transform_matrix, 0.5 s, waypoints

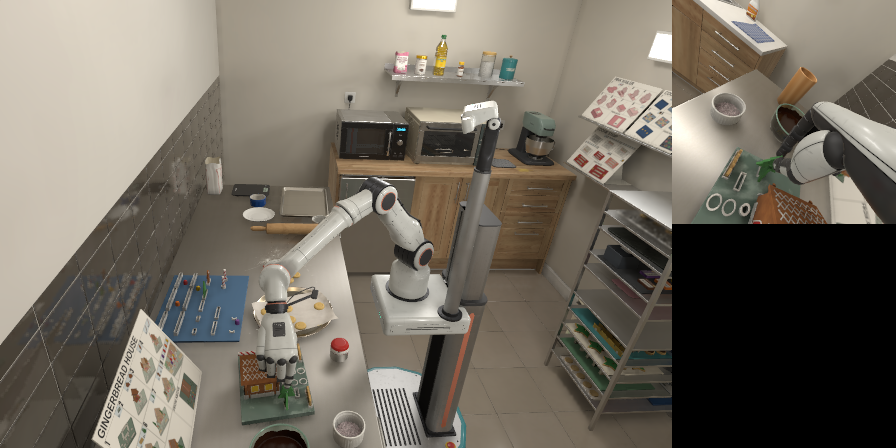R 538 473 123, -2 6 -100, -5 100 6, 0, tips 22 56 177, 24 77 179, 9 64 89, -15 60 80, -31 59 72. Base. Camera 558 1387 1100, -12 -88 -46, -99 11 6
matrix: -0.999 -0.048 -0.017 0.538 -0.049 0.997 0.059 0.473 0.014 0.060 -0.998 0.123; gripper: 0.000; thumb: 0.022 0.056 0.177; index: 0.024 0.077 0.179; middle: 0.009 0.064 0.089; ring: -0.015 0.060 0.080; little: -0.031 0.059 0.072
base: 0.000 0.000 0.000

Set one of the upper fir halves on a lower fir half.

matrix: -0.999 -0.048 -0.015 0.538 -0.048 0.997 0.060 0.472 0.012 0.060 -0.998 0.098; thumb: 0.023 0.066 0.174; index: 0.025 0.068 0.175
